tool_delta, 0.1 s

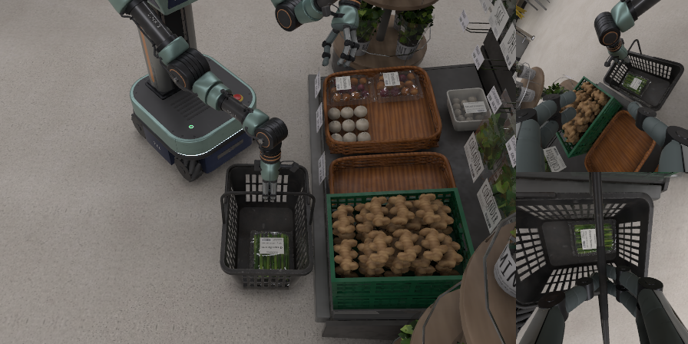R 38 1156 790, 0 99 -17, -2 -17 -98, 0, tips 0 -7 145, 12 7 147, -12 7 147. L 218 826 1012, -23 69 -69, -46 55 70, 66, tips 0 42 145, 12 -40 146, -12 -41 146. Camera 1556, 0 80 60, 100 0 0

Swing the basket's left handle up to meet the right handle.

R500500499t500523486i500483491m500483491 L500500500500500500501t500500500i500499500m500500500
